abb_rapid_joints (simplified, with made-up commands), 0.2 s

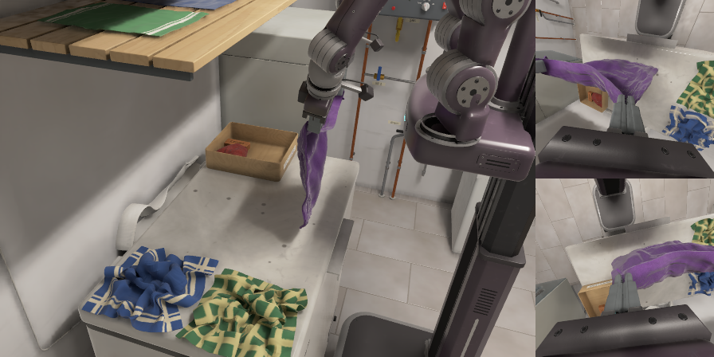R joints -24 19 0 129 9 30 16, 339 -43 364, 0 8 -100, 0 100 8, 4. L joints 23 -7 39 117 43 40 -59, 339 201 367, 16 -42 -90, 4 91 -42, 4. Torso joints 937. Base. Camera 138 1098 812, 28 -79 -54, -94 -34 2
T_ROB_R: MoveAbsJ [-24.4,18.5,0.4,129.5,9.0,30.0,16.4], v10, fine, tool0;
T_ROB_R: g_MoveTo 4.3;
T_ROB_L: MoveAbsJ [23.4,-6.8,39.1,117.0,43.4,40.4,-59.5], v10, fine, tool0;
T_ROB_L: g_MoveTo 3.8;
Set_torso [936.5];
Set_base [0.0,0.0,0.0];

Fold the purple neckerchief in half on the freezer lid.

T_ROB_R: MoveAbsJ [-24.3,18.5,0.5,129.5,9.0,30.0,16.1], v10, fine, tool0;
T_ROB_R: g_MoveTo 2.7;
T_ROB_L: g_MoveTo 5.9;
Set_base [0.0,0.1,0.0];
